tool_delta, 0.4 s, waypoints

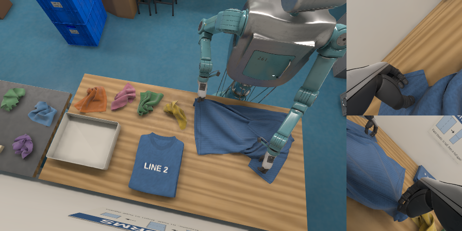R 171 1088 550, 0 100 0, -20 0 -98, 0, tips 15 42 124, 21 55 125, 4 55 124. L 526 1186 143, 0 100 -1, 20 1 98, 32, tips 16 -24 125, 21 -70 125, 4 -71 125. Base. Camera 1982, -1 93 37, 100 1 0

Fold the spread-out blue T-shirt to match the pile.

R494492498499501500501t500506498i500495498m501498499 L499502506499501499502t500501500i500498501m500499500 B500500500
